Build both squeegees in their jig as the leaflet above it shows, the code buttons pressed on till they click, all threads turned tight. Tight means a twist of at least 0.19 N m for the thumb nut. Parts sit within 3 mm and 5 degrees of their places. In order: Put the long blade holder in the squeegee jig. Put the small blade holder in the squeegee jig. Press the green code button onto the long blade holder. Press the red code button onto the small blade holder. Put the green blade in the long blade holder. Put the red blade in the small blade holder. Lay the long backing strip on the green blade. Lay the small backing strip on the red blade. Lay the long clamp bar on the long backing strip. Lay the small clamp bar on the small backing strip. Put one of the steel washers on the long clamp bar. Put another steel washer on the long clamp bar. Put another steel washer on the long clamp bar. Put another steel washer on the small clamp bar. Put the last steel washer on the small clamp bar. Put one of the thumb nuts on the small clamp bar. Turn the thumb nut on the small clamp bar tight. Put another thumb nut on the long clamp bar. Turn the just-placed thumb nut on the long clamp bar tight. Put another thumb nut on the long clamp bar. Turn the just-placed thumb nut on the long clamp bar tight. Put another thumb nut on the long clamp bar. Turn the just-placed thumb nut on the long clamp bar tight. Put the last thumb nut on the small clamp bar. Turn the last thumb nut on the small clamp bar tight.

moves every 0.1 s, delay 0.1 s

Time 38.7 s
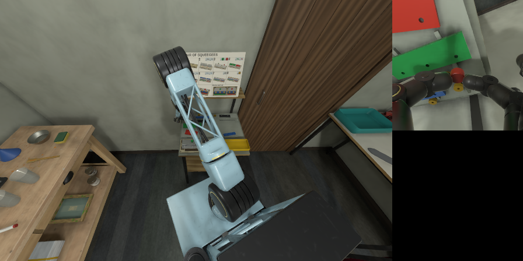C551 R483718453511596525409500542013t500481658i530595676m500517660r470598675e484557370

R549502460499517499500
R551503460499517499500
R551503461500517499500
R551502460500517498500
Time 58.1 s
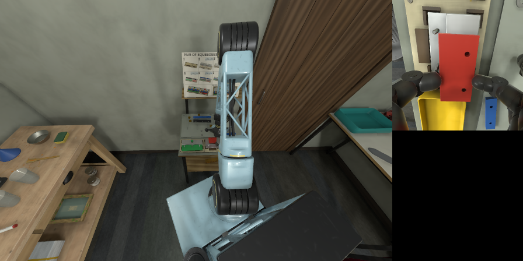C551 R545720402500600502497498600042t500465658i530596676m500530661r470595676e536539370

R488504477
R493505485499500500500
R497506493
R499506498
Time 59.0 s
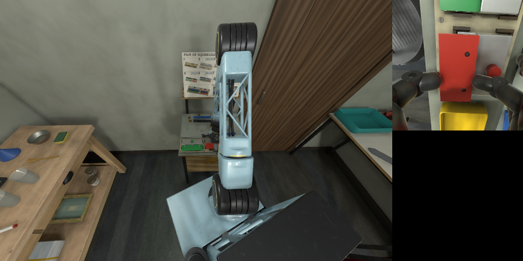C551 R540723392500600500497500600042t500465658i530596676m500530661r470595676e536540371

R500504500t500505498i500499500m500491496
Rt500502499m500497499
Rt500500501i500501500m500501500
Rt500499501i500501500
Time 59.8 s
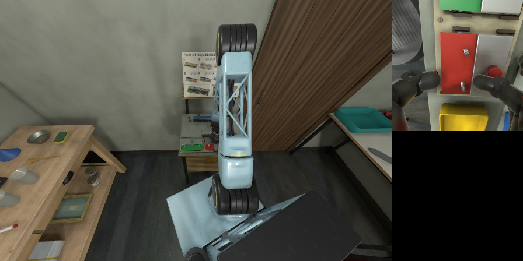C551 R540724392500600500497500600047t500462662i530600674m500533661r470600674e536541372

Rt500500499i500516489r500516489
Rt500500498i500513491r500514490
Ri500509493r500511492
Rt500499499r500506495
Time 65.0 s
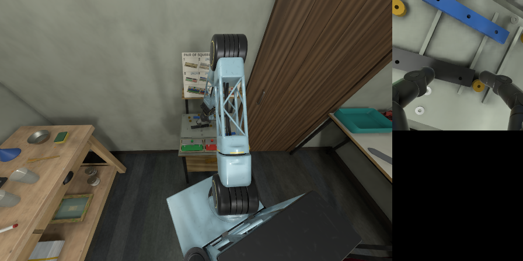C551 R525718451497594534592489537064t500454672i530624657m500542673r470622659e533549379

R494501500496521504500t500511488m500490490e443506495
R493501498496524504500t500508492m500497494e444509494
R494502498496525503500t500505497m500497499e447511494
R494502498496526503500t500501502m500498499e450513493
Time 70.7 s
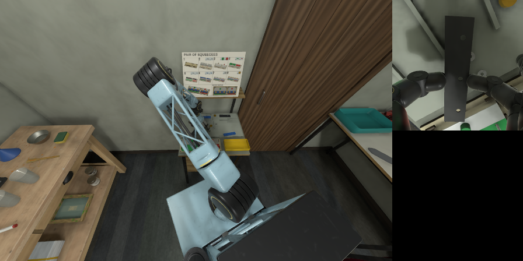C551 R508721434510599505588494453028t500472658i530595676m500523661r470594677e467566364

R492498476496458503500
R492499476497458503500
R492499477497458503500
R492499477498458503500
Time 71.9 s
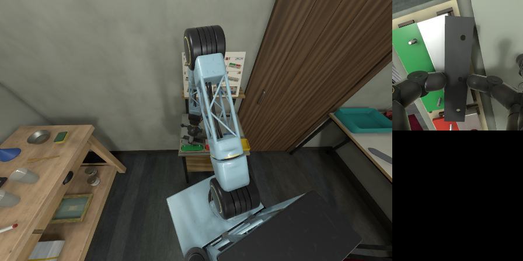C551 R498720405491600502523500597028t500472658i530595677m500523661r470594677e511542368

R496500489502479502500
R498500494500490501500
R499499498500497501500
hold
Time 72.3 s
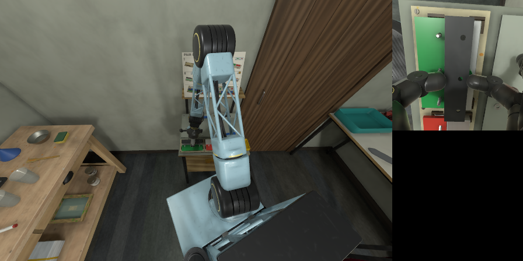C551 R496720401489599502497498600028t500472658i530595676m500523661r470594677e518541370

hold
R501501488
R501502477
R501503476
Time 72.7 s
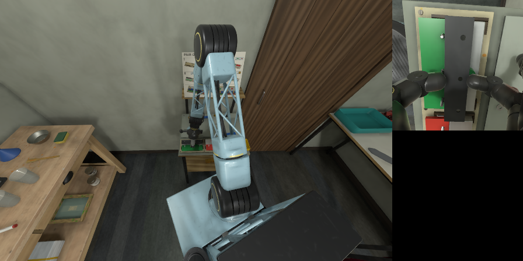C551 R496721397488599502497498600028t500472658i530595677m500523661r470594677e519541369

R499505484
R499507492
R500507497
hold
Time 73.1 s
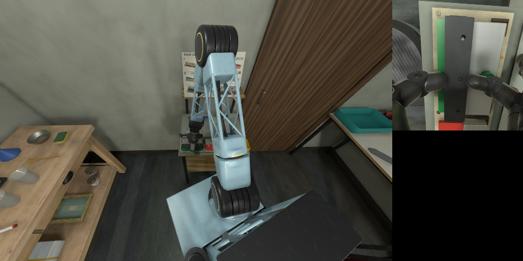C551 R496723392488599502497497600028t500472658i530595677m500523661r470594677e520541370

hold
R500498500500500499500
R501494500501500499500
R500495500502500500500
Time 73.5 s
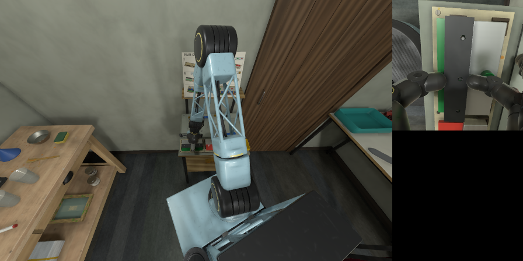C551 R496723392489599502497497600028t500472658i530595677m500523660r470594677e520541370

R501498500504500500500
R501501500504500500500
R500502500504500500500
R500504500
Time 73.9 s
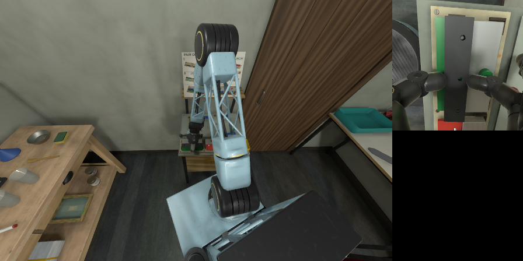C551 R496722392489599507497493600028t500472658i530595677m500523660r470594677e520540369

R500506500
hold
hold
hold
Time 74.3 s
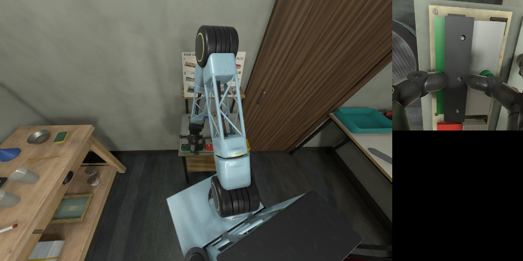C551 R496724392489599509497491600028t500472658i530595677m500523660r470594677e521542371

hold
R500503500
R501506500t500505498m500491496
R501505500t500502500m500497499
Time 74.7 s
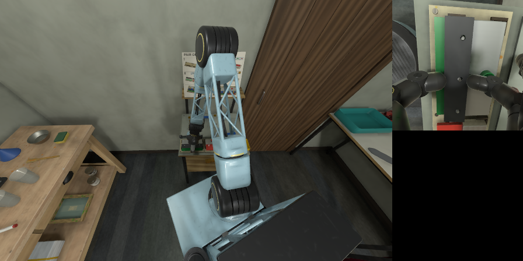C551 R496725392489599509497491600028t500472658i530595677m500523660r470594677e521542371

Rt500499500m500501500
hold
Rt500499499m500502500
Rt500497500i500512493m500505500r500513494
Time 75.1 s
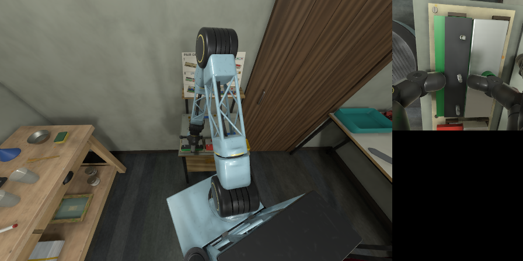C551 R496725392489599509497491600029t500471658i530595677m500524660r470594677e521543373

Rt500498500i500518490r500519489
Rt500499500i500520488
Ri500515490m500502500r500513491
Rm500502500r500509493
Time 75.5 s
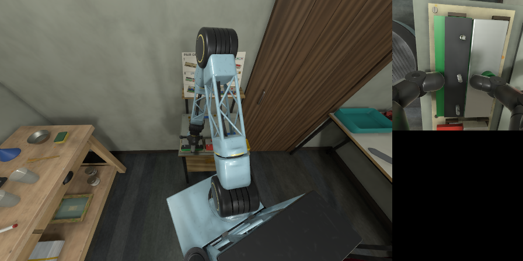C551 R496725392489599509497491600034t500469658i530611668m500527660r470610668e521543372

hold
Rm500502500r500503498
hold
hold
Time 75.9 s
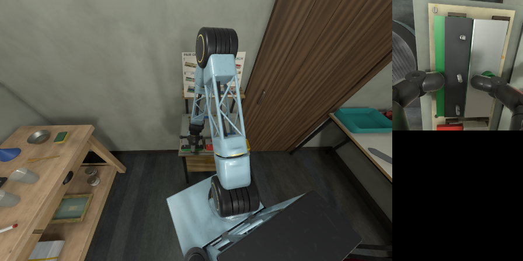C551 R496725392489599509497491600036t500469658i530619662m500528660r470620661e521543372

R501488499
R503477501500501500500t500498500i500501499m500503500r500500499
R512472511501506501500t500495500i500504497m500505500r500503497
R522477524502513501500t500493502i500504496m500507502r500504496
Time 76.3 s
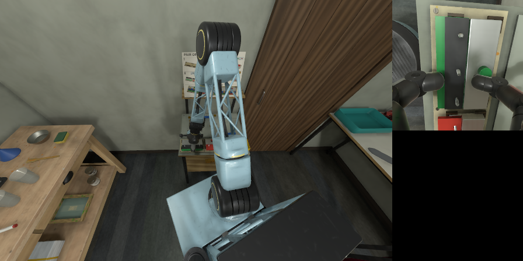C551 R497719393489599509498491600038t500468658i530619661m500530660r470619662e521539369

R533488537503519501500i500504497m500505502r500504496
R539499544504523501500r500503498
R542506548505525502500i500502499
R544507549506525502500
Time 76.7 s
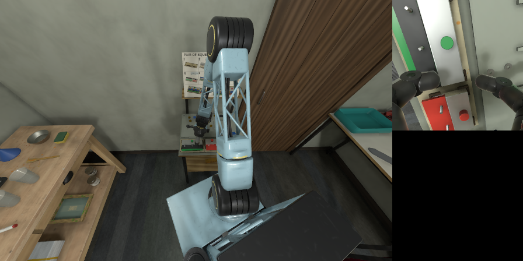C551 R511715408491598517526486595050t500463660i530625657m500536662r470625657e529536366

R544507549506525503500
R543506548506525504500i500501499
R543506549506525505500i500502498
R543506548507525505500
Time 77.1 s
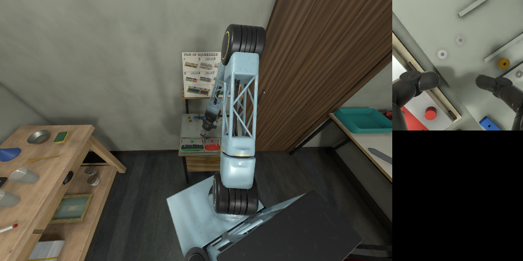C551 R527718426493596525555483581050t500462660i530623659m500536662r470624657e543542372

R542506548507524505500
R542507548507524506500
R543507549508524507500i500503497
R543507548508524508500
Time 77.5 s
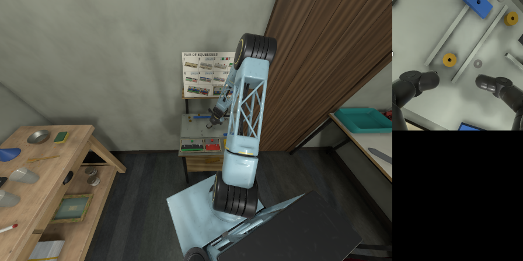C551 R547721449497593536584483552050t500462660i530623659m500536662r470624657e556549377

R543506548508523508500
R542506549508523509500
R541506548508522509500
R539505545508520509500e544530502
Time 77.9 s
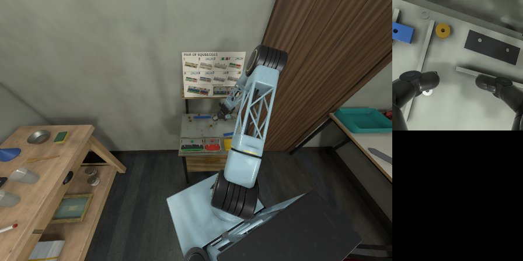C551 R565724469500589546598490519050t500462660i530622659m500536662r470624657e572560381

R530504535507516507500
R521503524505511505500
R509501512503506503500
R503500504502502501500
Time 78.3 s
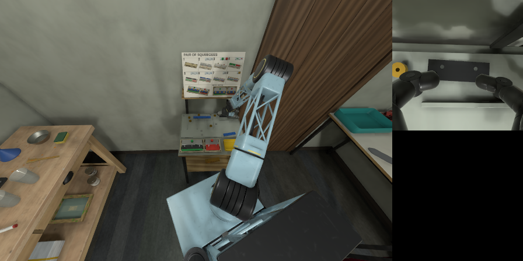C551 R576725482502585552600499499050t500462660i530622659m500536662r470624657e583570382

hold
hold
hold
hold
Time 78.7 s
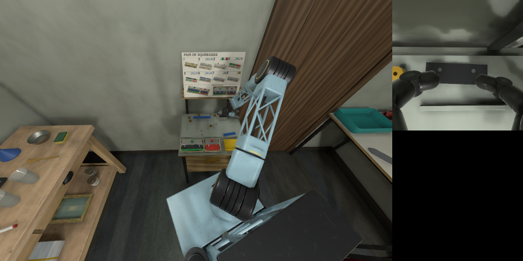C551 R576725482502585553600499498050t500462660i530622659m500536662r470624657e586571382

R500507507
R499514513500499500500
R499517511
R499512505
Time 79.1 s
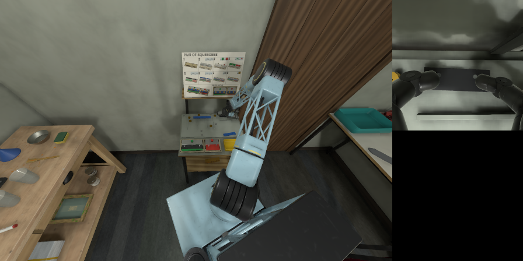C551 R576729486501585553600499499050t500462660i530622659m500536662r470625656e585574383

R500508501r500498502
Rt500501498i500502498m500498498
R500506500t500504499m500495498
hold
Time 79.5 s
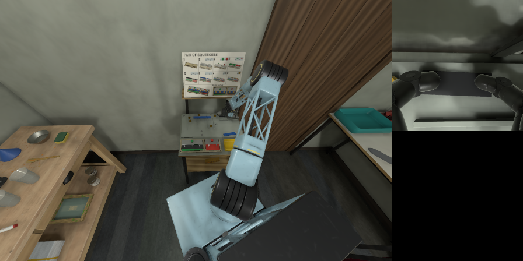C551 R577730487503585553600498499048t500463658i530622660m500535661r470629653e584576386

Rt500504500i500503497m500496499
Rm500495500
Rt500498502m500499500
Rt500500501i500502498m500496498r500494506
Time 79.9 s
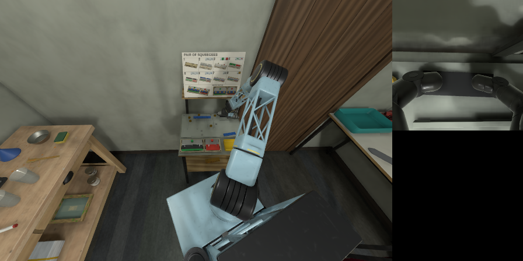C551 R577731487503585553600497499040t500467657i530621660m500530660r470629653e583576386

Rt500506499i500498501m500489496r500490509
Rt500508498i500494505m500486495
Rt500507498i500493505m500490497
Rt500500501i500505496m500507503r500498502
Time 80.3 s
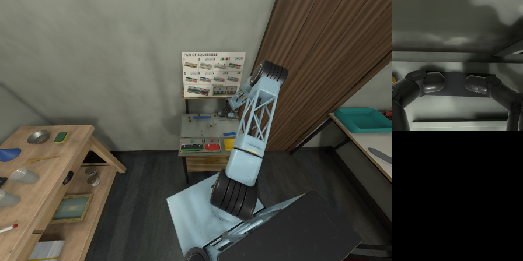C551 R577731486503585553600497499027t500470657i530616665m500521657r470628654e583576386

Rt500498502r500497503
Ri500509492m500509504
Rt500496503i500506494r500494506
Ri500505496r500493506
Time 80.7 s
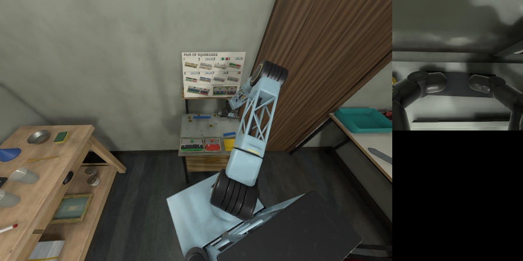C551 R577731487503585553600498499030t500473656i530620661m500526660r470629653e583576386

Rt500496503i500503497r500493506
R498502500t500496503i500505496r500493506
R498501500t500496503m500501500r500493507
R497501500r500493506
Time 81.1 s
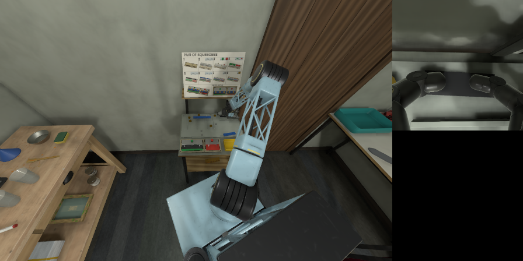C551 R577731486502585553600498499032t500471657i530623658m500527660r470628654e584576386

R497501500t500496502r500492507
Rr500491507
R497501500r500491508
R497501500
Rt500498501
